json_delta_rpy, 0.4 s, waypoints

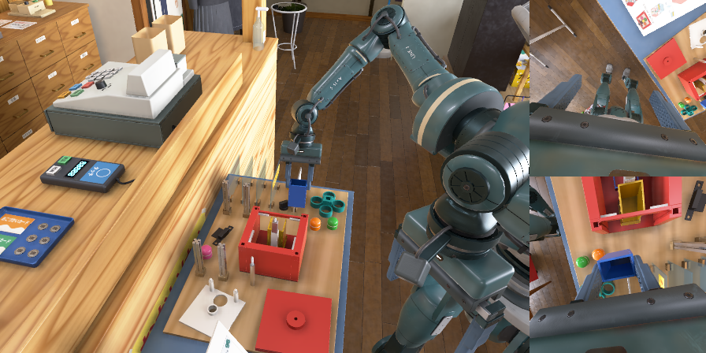R 245 -496 160, 15 22 -96, 83 -55 0, 49. L 406 94 448, 0 0 -100, 0 -100 0, 110. Base. Camera 717 275 876, -34 -72 -61, -91 42 1

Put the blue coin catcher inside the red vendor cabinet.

{"right": {"position": {"x": 57.7, "y": 49.1, "z": 74.6}, "rotation": {"roll": 0.2, "pitch": 0.0, "yaw": 0.0}, "grip": 0.36}, "left": {"position": {"x": 0.3, "y": 0.0, "z": 0.0}}, "base": {"forward": 0.1, "left": 0.0, "turn_left": 0.0}}
